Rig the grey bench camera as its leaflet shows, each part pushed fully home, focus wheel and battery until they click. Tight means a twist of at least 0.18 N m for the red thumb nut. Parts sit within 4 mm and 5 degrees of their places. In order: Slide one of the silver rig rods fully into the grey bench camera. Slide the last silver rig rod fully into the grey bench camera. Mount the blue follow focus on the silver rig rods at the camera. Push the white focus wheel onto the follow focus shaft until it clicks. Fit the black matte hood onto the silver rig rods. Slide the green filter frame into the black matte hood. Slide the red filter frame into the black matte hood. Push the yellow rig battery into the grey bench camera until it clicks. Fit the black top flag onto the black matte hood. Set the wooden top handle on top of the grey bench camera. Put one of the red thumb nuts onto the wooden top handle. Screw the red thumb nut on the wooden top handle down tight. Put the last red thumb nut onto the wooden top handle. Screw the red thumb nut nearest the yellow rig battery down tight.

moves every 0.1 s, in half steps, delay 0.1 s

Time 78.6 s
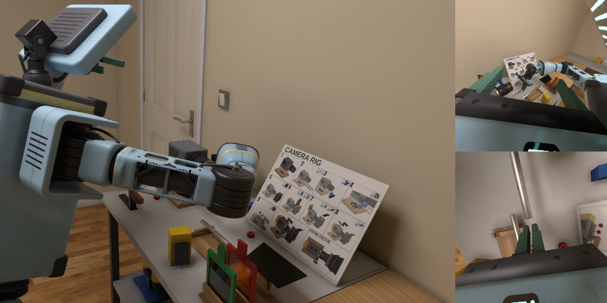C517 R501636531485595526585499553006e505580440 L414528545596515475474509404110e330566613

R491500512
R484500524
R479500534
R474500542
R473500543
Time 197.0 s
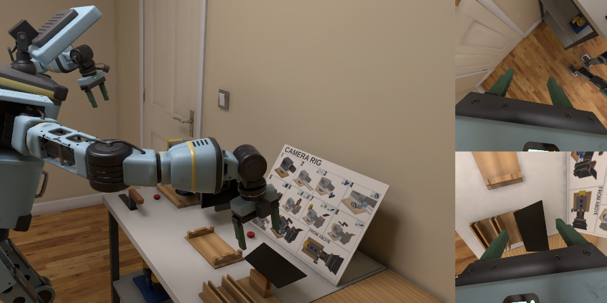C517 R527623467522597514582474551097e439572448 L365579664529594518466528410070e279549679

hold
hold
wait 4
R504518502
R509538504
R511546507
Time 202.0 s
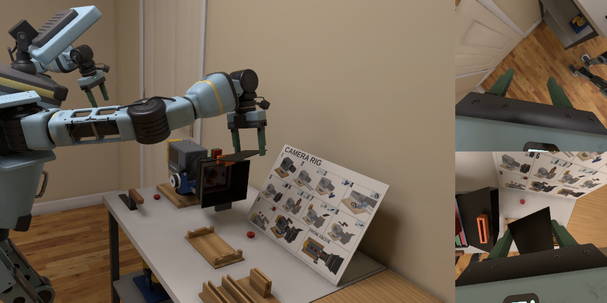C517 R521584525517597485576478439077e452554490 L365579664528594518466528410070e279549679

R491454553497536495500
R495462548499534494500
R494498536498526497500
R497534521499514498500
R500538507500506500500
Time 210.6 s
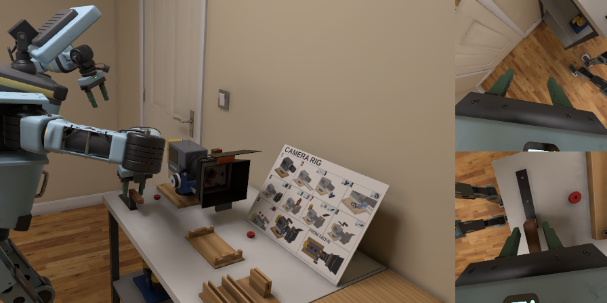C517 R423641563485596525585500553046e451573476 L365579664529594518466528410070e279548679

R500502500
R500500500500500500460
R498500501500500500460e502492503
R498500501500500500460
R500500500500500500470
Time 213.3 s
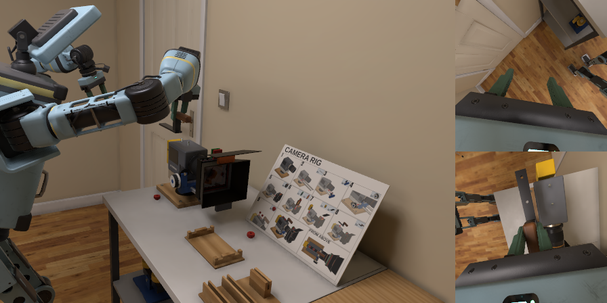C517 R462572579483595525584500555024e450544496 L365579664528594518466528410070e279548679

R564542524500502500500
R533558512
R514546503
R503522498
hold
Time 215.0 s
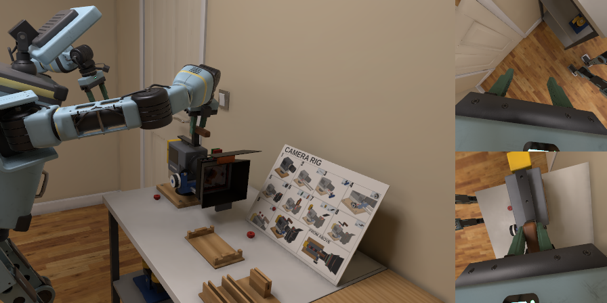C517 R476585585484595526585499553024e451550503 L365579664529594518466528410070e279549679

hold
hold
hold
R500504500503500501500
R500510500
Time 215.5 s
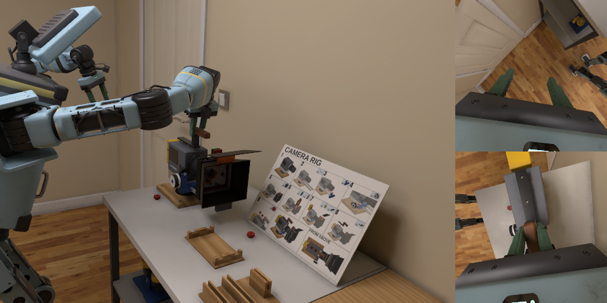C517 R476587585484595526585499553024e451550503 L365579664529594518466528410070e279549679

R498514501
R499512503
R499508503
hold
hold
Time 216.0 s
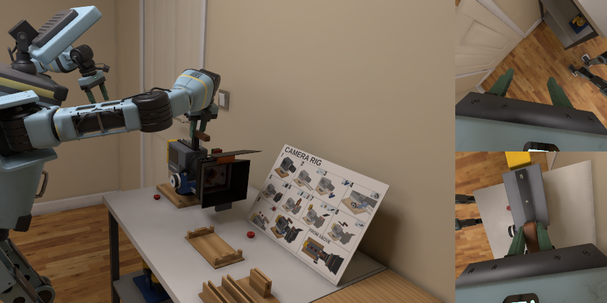C517 R476589585484595526585499553024e452552502 L365579664529594518466528410070e279549679

hold
R498504501500500500517
hold
hold
hold
hold
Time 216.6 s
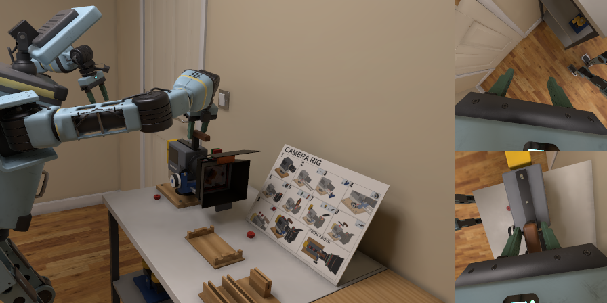C517 R475590585484595526584499554041e452552502 L365579664529594518466528410070e279549679

hold
hold
R508464490
R515430479
R524418464502504499500
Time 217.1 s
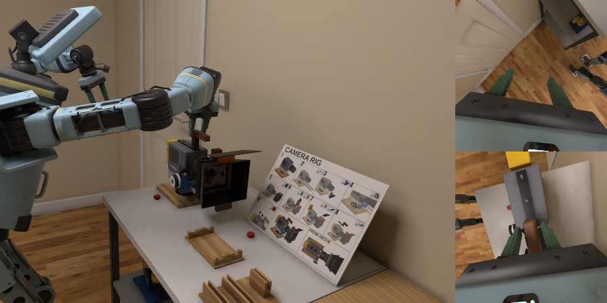C517 R477584584484595526585499553041e451551502 L366579664528594518466528410070e279549679

R534428448503510501500
R545434436504514500500
R550442429506516499500
R554450424506518499500
R556456420506518499500
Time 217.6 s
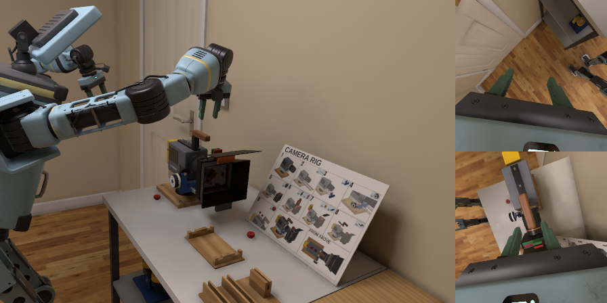C517 R488566567488594532590496543041e450544495 L365579664529594518466528410070e279549679

R557464417506518499500
R559474416509516499503e495490461
R560486415509518499500
R560500415507518500500
R559520416507518500500
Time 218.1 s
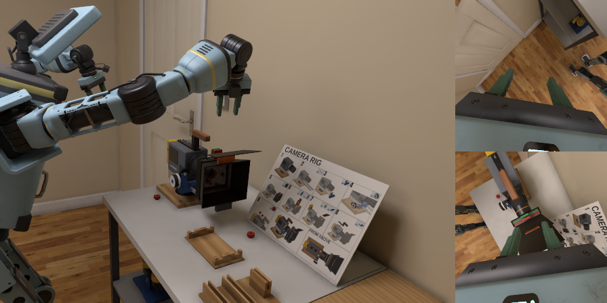C517 R504559544495591541596493527044e449541484 L365579664529594518466528410070e279549679

R556538420509518499500
R552552425509516499500
R548562433507516500500
R540576447508518502500
R530588458510518501500
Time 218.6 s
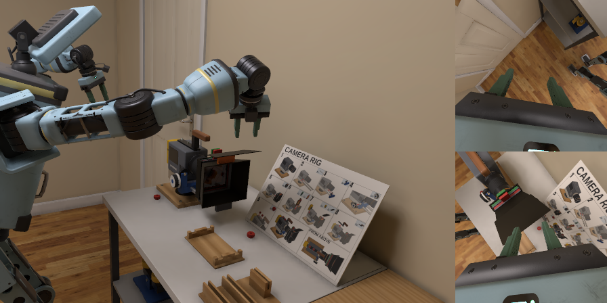C517 R518572524502588548599492511044e449549474 L365579664529594518466528410070e279549679

R524596466510516501500
R521598470510516501500
R516600481510516501500
R510604486510516501500e489542464
R506606491511516503500e489540471
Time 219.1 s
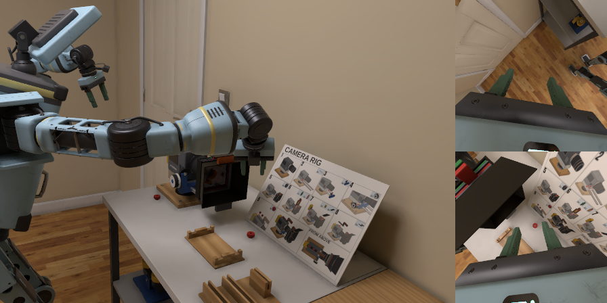C517 R524599516509583555600493494044e447563463 L365579664529594518466528410070e279549679

R506606494511516503500
R503604498511516503500
R503606501511516503500
R504604502513518502500
R502598503511516503500
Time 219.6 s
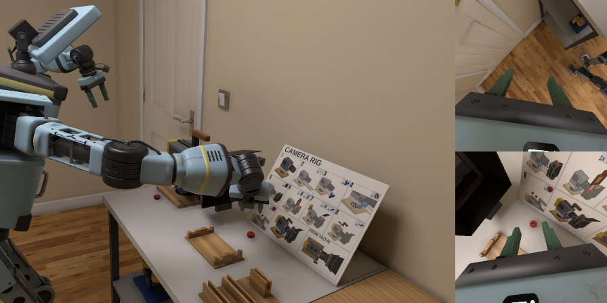C517 R525628515516577562598497479044e444574457 L365579664529594518466528410070e279548679

R501568502508512502500
R500536500506506501500
R500514500
R500504500500500500500
hold
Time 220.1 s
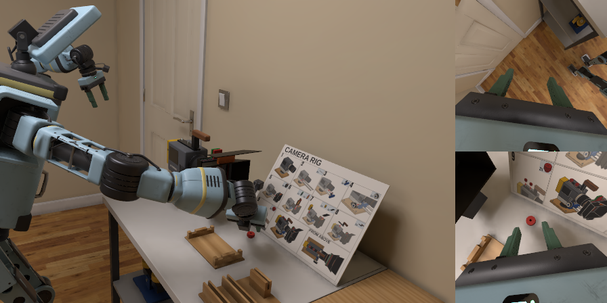C517 R526641516519574565596500472044e444582458 L365579664529594518466528410070e279548679

hold
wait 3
R497502502
R496504505
R498502501
R502498499
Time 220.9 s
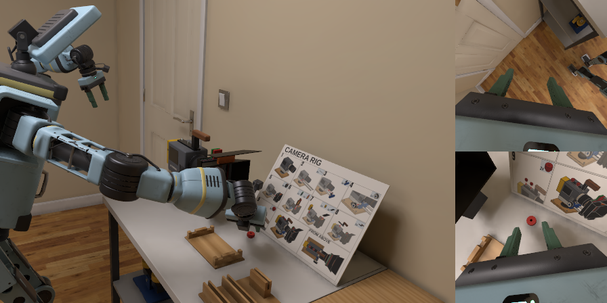C517 R525641516519574565596500471044e443582458 L365579664529594518466528410070e279548679

R503496498
hold
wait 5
R498502501
R495504503
R498502501
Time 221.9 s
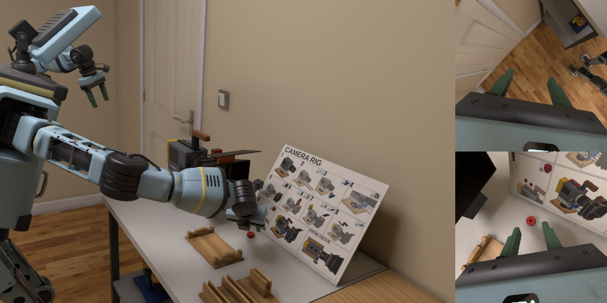C517 R525641516519574565596500471044e443582458 L365579664529594518466528410070e279548679

R503498498
R503496498
R502498499
hold
hold
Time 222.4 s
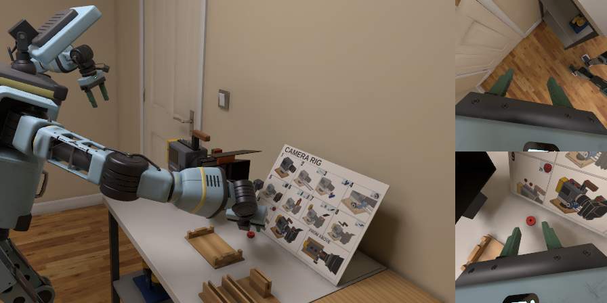C517 R526641516519574565596500471044e443582458 L365579664529594518466528410070e279548679

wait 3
R497502502
R495504503
R500502500
R503498498
R503496498
hold
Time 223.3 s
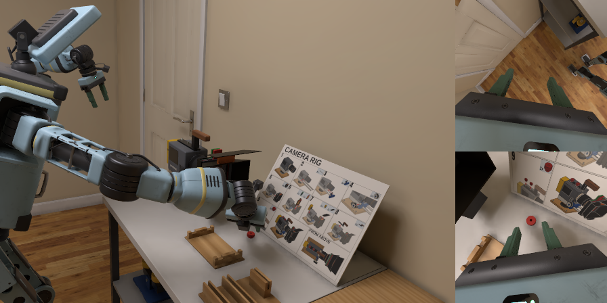C517 R525641516519574565596500471044e443582458 L365579664529594518466528410070e279548679

hold
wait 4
R497502502
R496504505
R498502501
R503498498
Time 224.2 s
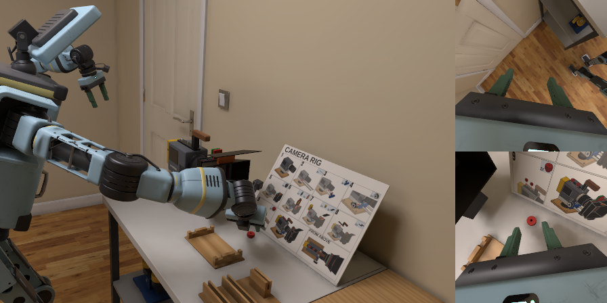C517 R525641516519574565596500471044e443582458 L365579664529594518466528410070e279548679

hold
R502498499
hold
hold
R500500500
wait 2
R497502502
R495504503
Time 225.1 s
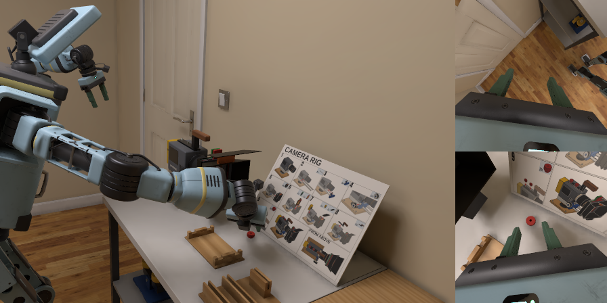C517 R526641516519574565596500471044e443582458 L365579664529594518466528410070e279548679

R500502500
R503498498
R503496498
hold
hold
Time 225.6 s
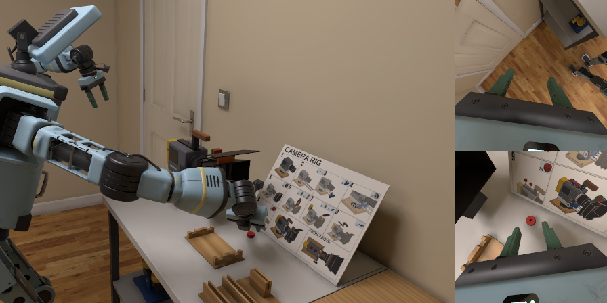C517 R526641516519574565596500471044e443582458 L365579664529594518466528410070e279548679

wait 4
R498502504
R496504505
R498502501
R502498496
hold
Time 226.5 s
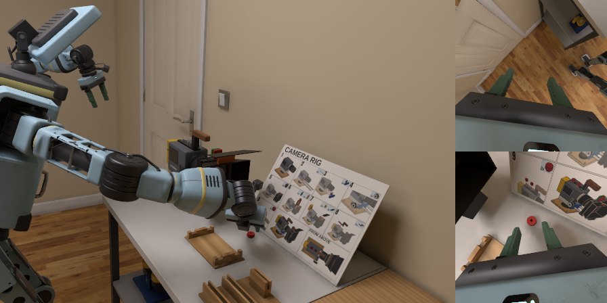C517 R525641516519574564596500471044e443582458 L365579664529594518466528410070e279548679

R502498499
hold
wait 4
R497502502
R496504505
R500502500
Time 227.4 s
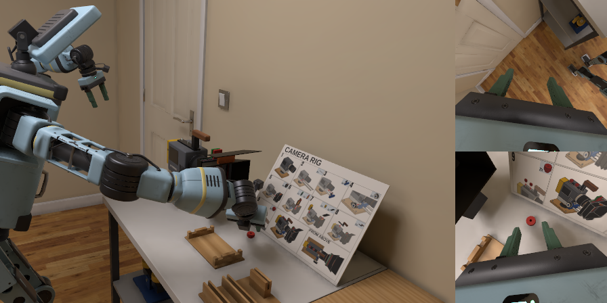C517 R525641516519574565596500471044e443582458 L365579664529594518466528410070e279548679

R503498498
hold
hold
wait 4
R498502501
R497502502
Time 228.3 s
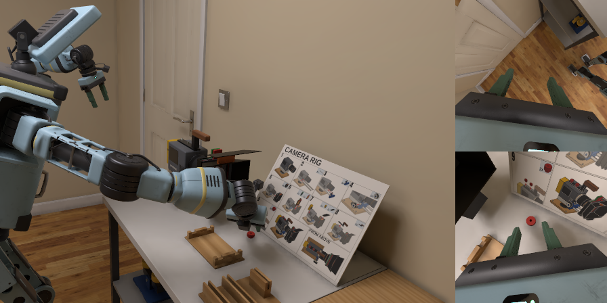C517 R526641516519574565596500471044e443582458 L365579664529594518466528410070e279548679

hold
R503498498
hold
R502498499
hold
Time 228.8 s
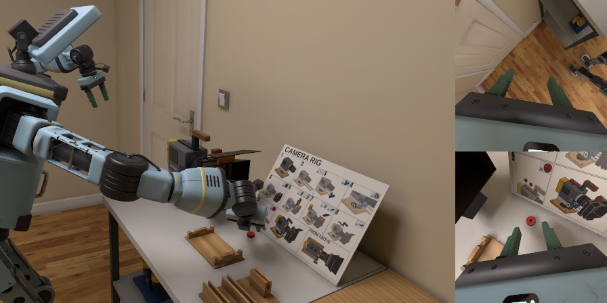C517 R526641516519574565596500471044e443582458 L365579664529594518466528410070e279548679

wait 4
R502518515
R505538530
R507546538
R509540534
R506528525
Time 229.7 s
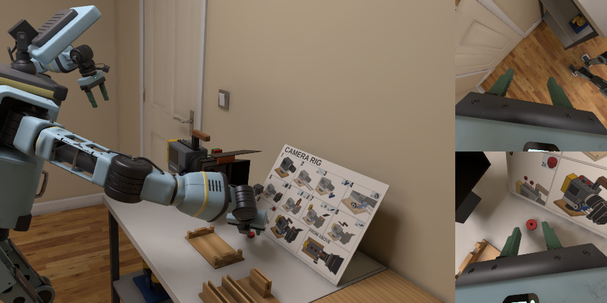C517 R527647521519574565596500471044e445586464 L365579664528594518466528410070e279548679

R503516512
hold
R501500502
R501500502500500500460
R500500500500500500460
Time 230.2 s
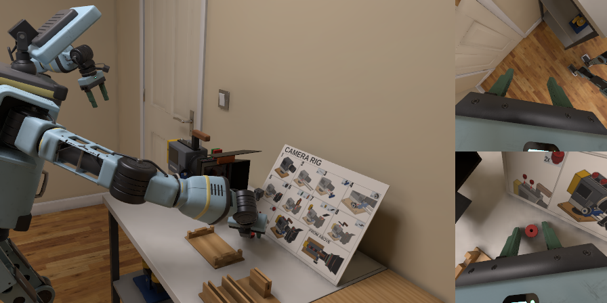C517 R528651524519574565596500471044e446588468 L365579664529594518466528410070e279548679

R500500500500500500460
hold
hold
hold
R482470486e491470456
R462442469
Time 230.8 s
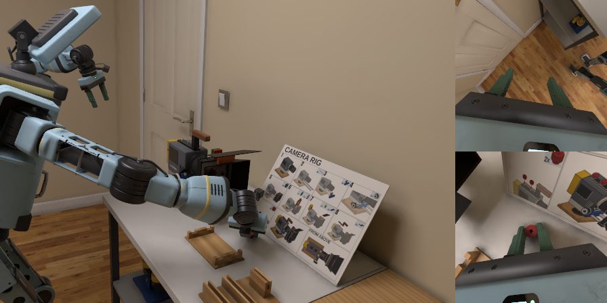C517 R528651525519574565596500471025e446588468 L365579664529594518466528410070e279548679

R441438450
R425448443
R422448443501500502500
R423440449
R433426464501502502500
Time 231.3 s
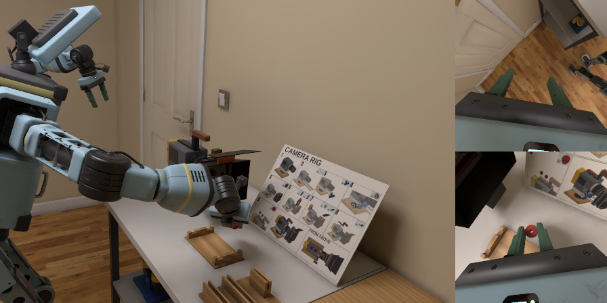C517 R512637512520574564596500471025e435576443 L365579664529594518466528410070e279549679

R440414479500504500500
R449406494498504501500
R455400504498506501500
R458400512501506502500
R457400515500506500500
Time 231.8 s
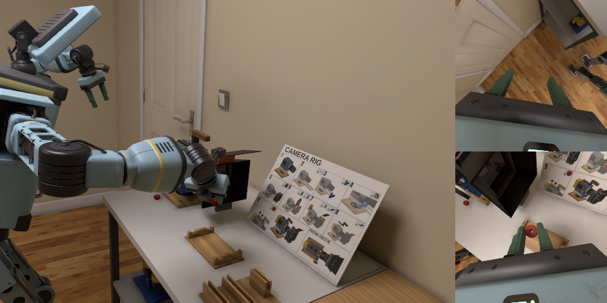C517 R496613508522574563594500467025e421568428 L365579664529594518466528410070e279549679

R457402518500506500500
R455402523500506500500
R455406526498506501500
R455408530498506501500
R454412540500506500500
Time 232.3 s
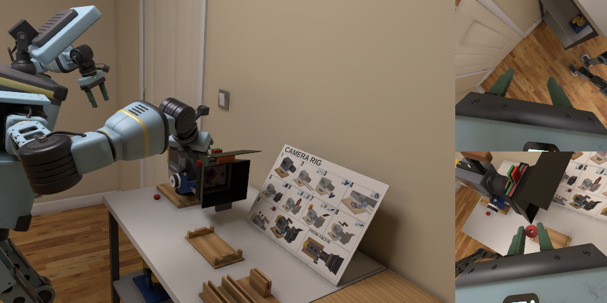C517 R484586513526575561592500461025e417565426 L365579664529594518466528410070e279549679

R452416548501506502500
R452420556500506500500
R453424560500506500500e549484540
R457438571500506500500e554474553
R458450585500506500500e558468567
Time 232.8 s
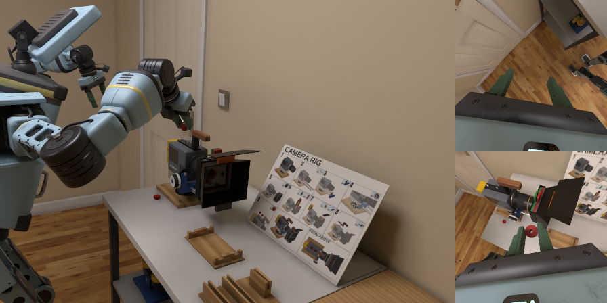C517 R470564526530575559590500455025e427562434 L365579664528594518466528410070e279548679

R462466594500506500500
R464474598502506499500
R472492602500506500500
R482508603502506499500
R492528601502508499500e535484582
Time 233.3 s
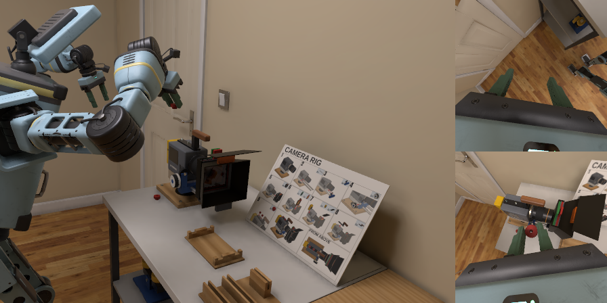C517 R461555552533575557587500450025e442555455 L365579664528594518466528410070e279548679

R499542597500508500500e530494578
R505548596500506500500e526502580
R510552592502506499500e521510576
R521564586502506499500
R530568578502508499500
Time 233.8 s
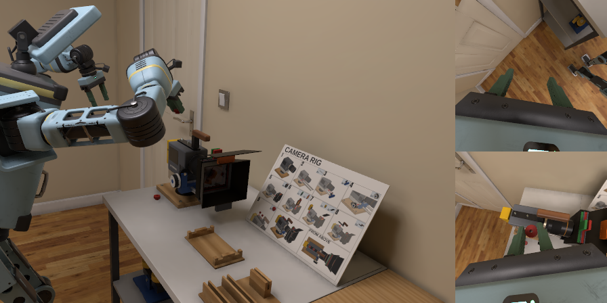C517 R461566579537575555583500444025e451554478 L365579664528594518466528410070e279549679

R537572574503508501500
R535574568503508501500
R523576545502506499500
R511572521
R505550504
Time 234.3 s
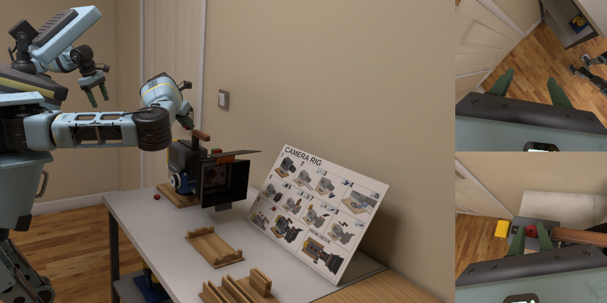C517 R469585597541574553579501439025e453562493 L365579665528594518466528410070e279549679

R502524499
hold
hold
R500502500
hold
